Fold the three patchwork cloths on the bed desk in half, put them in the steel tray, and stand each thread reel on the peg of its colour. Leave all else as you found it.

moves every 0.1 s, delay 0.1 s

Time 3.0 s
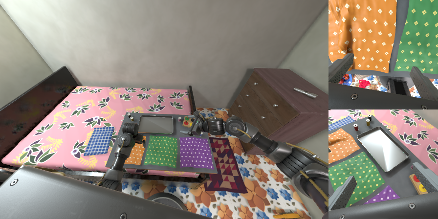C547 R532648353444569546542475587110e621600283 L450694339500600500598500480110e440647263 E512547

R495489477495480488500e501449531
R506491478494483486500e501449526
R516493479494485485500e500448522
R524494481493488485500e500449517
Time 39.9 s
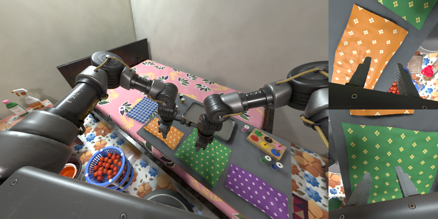C547 R547645317500600501538499592047e597542310 L504646335500600500462500408047e450549342 E512547

B500500432
B500500433
B500500439
B500500449
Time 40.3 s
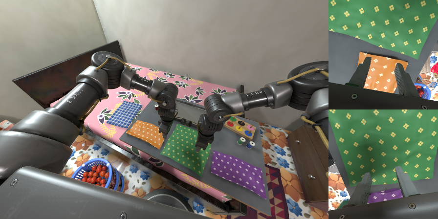C547 R547645317500600501538499592047e597542310 L504646335500600500462500408047e450549342 E512547

R499500500 B500500461
B500500477
hold
R498500501 L498500500
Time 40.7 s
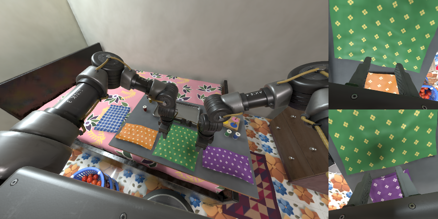C547 R547645317500600501538499592047e597543310 L503646335500600500462500408047e450549342 E512547

hold
hold
hold
R500508499 L498508499
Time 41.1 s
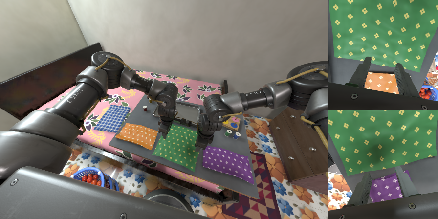C547 R547646317500600501538499592047e597543310 L503646335500600500462500408047e450549342 E512547

R498517499500499500500 L495517498500499500500
R496527500500498500500 L493527496500498500500
R496533500499498500500 L492533496500498500500
R498532499499498500500 L494532496500498500500
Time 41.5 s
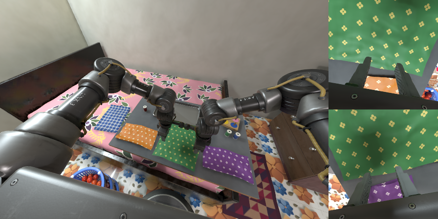C547 R546656317500600500536500593047e595551311 L501656334500600500464500407047e449557342 E512547

R498526499 L496526498
R499517500 L498517499
R500511500501500500497 L500510500500500500497
R501505501 L500505501
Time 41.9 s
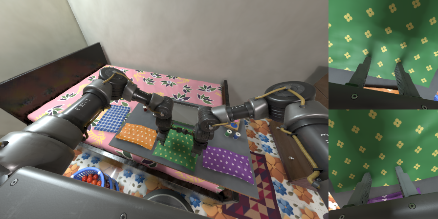C547 R545664317500600500535500594047e594558312 L500664334500600500465500406046e449563342 E512547

R501503501500500500490 L501503502500500500490
hold
R502503503500500500490 L501503503500500500490
Re500500500 L501503503500500500490
